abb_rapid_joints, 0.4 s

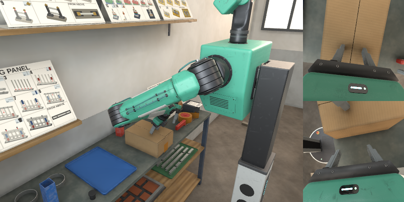R joints 48 47 -81 104 77 -52 137, 486 -133 921, -1 49 -87, 100 4 1, 80. L joints 58 23 -102 109 27 -83 100, 476 33 919, 44 2 -90, 4 -100 0, 53. Torso joints 834. Base. Camera -259 976 1619, 58 -72 -39, -78 -63 1
T_ROB_R: MoveAbsJ [48.3,47.3,-81.1,103.9,76.6,-51.7,137.5], vmax, fine, tool0;
T_ROB_R: g_MoveTo 80.1;
T_ROB_L: MoveAbsJ [57.8,23.2,-101.9,109.5,26.7,-82.6,100.1], vmax, fine, tool0;
T_ROB_L: g_MoveTo 52.9;
Set_torso [834.3];
Set_base [0.0,0.0,0.0];

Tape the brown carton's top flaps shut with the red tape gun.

T_ROB_R: MoveAbsJ [50.9,52.4,-86.5,106.0,64.0,-62.9,143.5], vmax, fine, tool0;
T_ROB_R: g_MoveTo 60.1;
T_ROB_L: MoveAbsJ [57.6,23.0,-102.1,108.8,27.0,-82.0,99.8], vmax, fine, tool0;
T_ROB_L: g_MoveTo 53.2;
Set_base [0.0,0.1,0.0];
